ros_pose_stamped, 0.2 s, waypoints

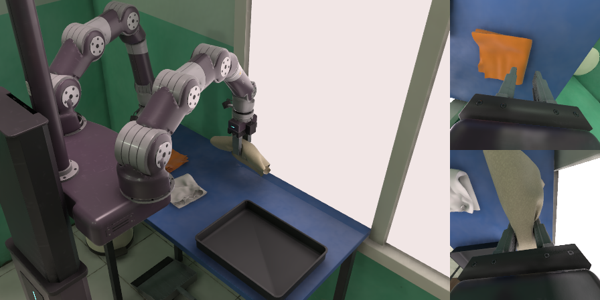R 555 -55 123, -1 0 -100, 100 3 -1, 36. L 426 263 67, 1 -6 -100, -10 99 -6, 35. Base. Camera -444 -913 1041, 60 56 -58, 69 -72 1
right_pose: {position: {x: 0.5551, y: -0.0553, z: 0.1233}, orientation: {x: -0.698, y: -0.716, z: 0.003, w: 0.001}}
right_gripper: {position: 0.0360}
left_pose: {position: {x: 0.4260, y: 0.2627, z: 0.0669}, orientation: {x: -0.049, y: 0.998, z: -0.032, w: 0.002}}
left_gripper: {position: 0.0350}
base: {forward: 0.0000, left: 0.0000, turn_left: 0.000}

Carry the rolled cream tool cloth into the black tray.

right_pose: {position: {x: 0.5550, y: -0.0553, z: 0.1243}, orientation: {x: -0.698, y: -0.716, z: 0.003, w: 0.001}}
right_gripper: {position: 0.0306}
left_pose: {position: {x: 0.4259, y: 0.2628, z: 0.0669}, orientation: {x: -0.049, y: 0.998, z: -0.032, w: 0.002}}
base: {forward: 0.0000, left: 0.0001, turn_left: 0.000}
